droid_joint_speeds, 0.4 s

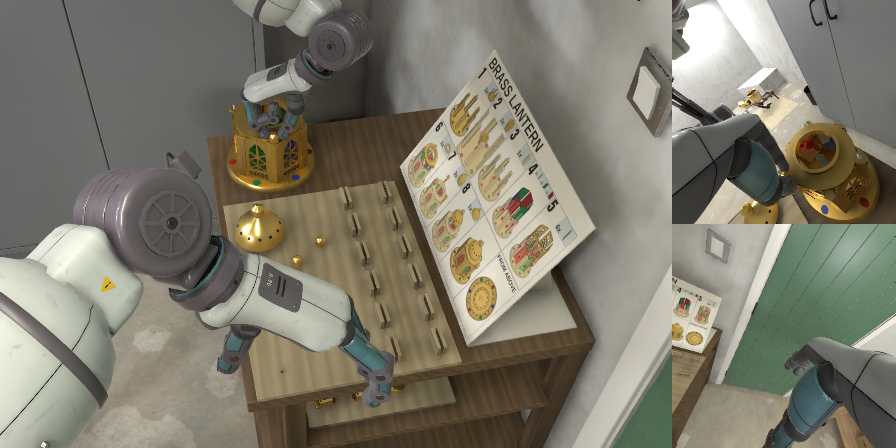R joints 79 97 -54 132 67 -81 64, 492 -487 428, -1 -1 -100, 90 -44 0, 119, tips 21 -14 152, 30 130 154, 6 130 155. L joints 103 26 -116 81 114 -98 -152, 634 158 141, -2 0 -100, 92 -38 -1, 2, tips 26 -41 153, 24 -72 153, 9 -56 79. Torso joints 543. Base. Camera 382 -878 1109, 22 62 -75, 95 -32 2

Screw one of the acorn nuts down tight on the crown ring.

[0.00, 0.00, 0.00, 0.00, 0.00, 0.00, 0.00, 0.00, 0.000, 0.000, 0.000, 0.000, 0.000, 0.000, 0.000, 0.000, 0.000, 0.01, -0.01, -0.01, 0.03, -0.07, -0.03, -0.09, 1.00, -0.003, 0.000, 0.000, 0.000, 0.000, 0.000, 0.000, 0.000, 0.000, 0.000, 0.000, 0.000, 0.000]
